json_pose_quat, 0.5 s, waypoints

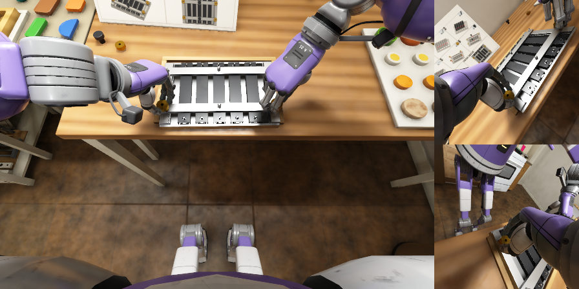R 384 -139 50, 0 -1 -100, -62 79 -1, 19, tips 14 29 124, 24 62 125, 6 64 126, -10 41 58. L 380 126 50, 0 1 -100, -90 44 1, 19, tips 15 -29 124, 24 -64 125, 6 -63 125, -10 -41 57. Base. Head 0 69. Camera 131 0 434, 36 0 -93, 0 -100 0
{"right": {"position": [0.384, -0.139, 0.050], "rotation": [0.001, 0.328, -0.945, 0.003], "gripper": 0.019, "thumb": [0.014, 0.029, 0.124], "index": [0.024, 0.062, 0.125], "middle": [0.006, 0.064, 0.126], "ring": [-0.010, 0.041, 0.058]}, "left": {"position": [0.380, 0.126, 0.050], "rotation": [0.002, -0.529, 0.849, 0.007], "gripper": 0.019, "thumb": [0.015, -0.029, 0.124], "index": [0.024, -0.064, 0.125], "middle": [0.006, -0.063, 0.125], "ring": [-0.010, -0.041, 0.057]}, "base": [0.000, 0.000, 0.000], "head": [-0.001, 1.200]}

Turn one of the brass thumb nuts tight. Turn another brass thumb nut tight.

{"right": {"position": [0.383, -0.141, 0.050], "rotation": [-0.001, -0.040, -0.999, 0.002], "gripper": 0.004, "thumb": [0.017, 0.051, 0.116], "index": [0.022, 0.051, 0.121], "middle": [0.005, 0.051, 0.120], "ring": [-0.010, 0.042, 0.056]}, "left": {"position": [0.379, 0.125, 0.050], "rotation": [-0.003, -0.175, 0.985, 0.000], "gripper": 0.004, "thumb": [0.017, -0.051, 0.116], "index": [0.022, -0.052, 0.121], "middle": [0.006, -0.053, 0.120], "ring": [-0.010, -0.042, 0.056]}}
